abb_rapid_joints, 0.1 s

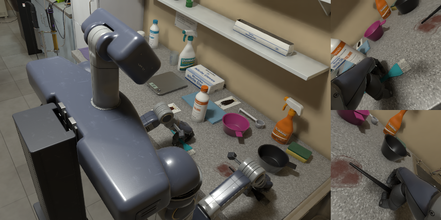R joints 2 20 1 94 1 -77 -2, 547 -207 905, 0 0 -100, 100 -1 0, 15, tips 17 26 106, 17 67 107, 6 43 74, -10 40 66, -21 39 60. L joints 8 8 -19 109 -1 -80 6, 469 138 906, 0 0 -100, -100 10 0, 16, tips 17 -25 107, 17 -68 108, 6 -43 74, -10 -40 66, -21 -39 59. Torso joints 639. Base. Camera -199 -474 1797, 52 59 -62, 80 -59 10
T_ROB_R: MoveAbsJ [1.5,20.4,0.5,93.9,1.0,-77.0,-1.6], vmax, fine, tool0;
T_ROB_R: g_MoveTo 14.9;
T_ROB_R: Set_thumb [16.9,25.5,106.1];
T_ROB_R: Set_index [17.3,67.3,106.9];
T_ROB_R: Set_middle [6.3,43.5,74.3];
T_ROB_R: Set_ring [-9.6,40.3,66.2];
T_ROB_R: Set_little [-21.3,39.5,59.6];
T_ROB_L: MoveAbsJ [7.9,8.2,-18.9,109.3,-0.8,-80.0,5.9], vmax, fine, tool0;
T_ROB_L: g_MoveTo 15.8;
T_ROB_L: Set_thumb [16.9,-25.1,106.6];
T_ROB_L: Set_index [17.2,-68.3,107.7];
T_ROB_L: Set_middle [6.3,-43.5,74.2];
T_ROB_L: Set_ring [-9.6,-40.4,65.8];
T_ROB_L: Set_little [-21.5,-39.0,59.2];
Set_torso [638.7];
Set_base [0.0,0.0,0.0];

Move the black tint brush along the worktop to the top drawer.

T_ROB_R: MoveAbsJ [1.5,20.2,0.5,93.7,0.9,-77.1,-1.7], vmax, fine, tool0;
T_ROB_R: g_MoveTo 12.1;
T_ROB_R: Set_thumb [16.8,26.5,106.4];
T_ROB_R: Set_index [17.3,63.4,107.9];
T_ROB_R: Set_middle [6.3,43.5,74.4];
T_ROB_R: Set_ring [-9.7,40.4,65.5];
T_ROB_R: Set_little [-20.9,39.4,58.8];
T_ROB_L: MoveAbsJ [7.9,8.1,-18.9,109.1,-0.8,-80.1,5.9], vmax, fine, tool0;
T_ROB_L: g_MoveTo 13.0;
T_ROB_L: Set_thumb [17.3,-26.9,106.6];
T_ROB_L: Set_index [17.7,-66.3,107.6];
T_ROB_L: Set_middle [6.3,-43.5,74.6];
T_ROB_L: Set_ring [-10.2,-40.4,66.0];
T_ROB_L: Set_little [-21.2,-39.0,59.7];
